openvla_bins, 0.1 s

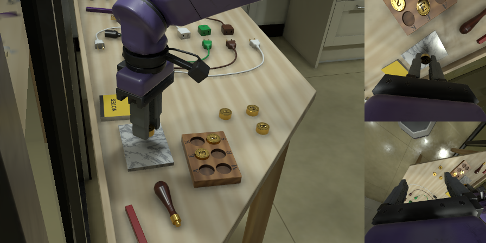R 280 -230 673, -5 79 61, -51 51 -70, 94. L -62 8 728, -5 79 61, -51 51 -70, 24. Camera 504, 5 -79 -61

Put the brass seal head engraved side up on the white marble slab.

128 128 128 128 128 128 255 128 129 129 128 128 128 41
